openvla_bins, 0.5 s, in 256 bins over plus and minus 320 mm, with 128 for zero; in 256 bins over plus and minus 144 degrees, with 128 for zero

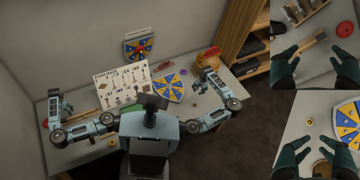R 471 2 1659, 0 56 83, -79 -51 35, 22, tips 19 -19 131, 19 19 131, -19 19 131, -19 -19 131. L -495 147 1567, 1 56 83, -98 -14 11, 86, tips 19 51 131, 19 -51 131, -19 -51 131, -19 51 131. Base. Camera 1515, 0 -56 -83

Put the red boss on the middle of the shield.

128 128 128 128 128 128 49 128 128 128 128 128 128 128 128 128 128 128 128 114 131 127 128 98 84 197 128 128 128 128 128 128 128 128 128 128 128 128 128 128 128
